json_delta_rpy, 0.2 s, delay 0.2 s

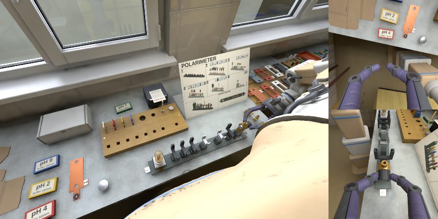R 142 -568 104, 19 68 -71, 96 -27 0, 25, tips 0 -19 146, 0 22 147. L 274 327 248, -2 0 -100, 0 -100 0, 14, tips 0 16 146, 0 -15 147. Base. Head -35 51. Camera 77 -46 650, 51 -36 -78, -58 -82 0

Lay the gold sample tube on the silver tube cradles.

{"right": {"position": {"x": 1.0, "y": -6.0, "z": 21.0}, "rotation": {"roll": -2.1, "pitch": -2.8, "yaw": 3.0}, "grip": 0.35, "thumb": {"thumb_x": 0.0, "thumb_y": -4.0, "thumb_z": 0.0}, "index": {"index_x": 0.0, "index_y": 1.1, "index_z": 0.0}}, "left": {"grip": 0.12}}
